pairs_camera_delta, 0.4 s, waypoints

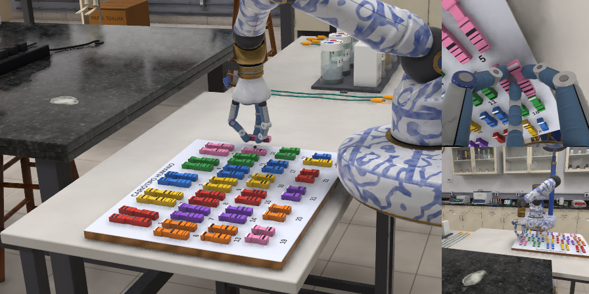R 78 -26 1751, 6 93 37, 99 -11 10, 19, tips 0 -17 146, 15 9 146, -15 8 145. Base. Camera 1506, -5 -93 -35

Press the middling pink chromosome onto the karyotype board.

position x=+1 y=+2 z=+1 rotation rx=-0.1 ry=-0.2 rz=+0.1 grip=-15 thumb thumb_x=+0 thumb_y=+1 thumb_z=-1 index index_x=-5 index_y=-2 index_z=-2 middle middle_x=+4 middle_y=+0 middle_z=-1 | base forward=+0 left=+0 turn_left=+0.0
